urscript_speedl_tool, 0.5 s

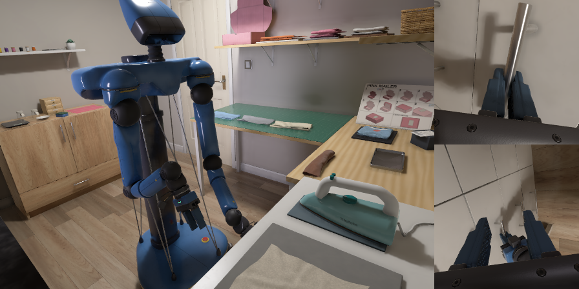R -106 611 773, 40 85 -35, -64 53 56, 45. L 177 823 811, 65 53 -55, 40 -85 -34, 12. Base. Camera 1380, -2 36 93, 100 6 0

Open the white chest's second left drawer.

speedl(in_tool([0.000, 0.000, 0.000, 0.00, 0.00, 0.00]), a=5) # right
rq_move(133) # right
speedl(in_tool([0.000, -0.031, -0.050, 0.00, 0.00, 0.00]), a=5) # left
rq_move(255) # left
set_base([-0.001, 0.000, 0.000])
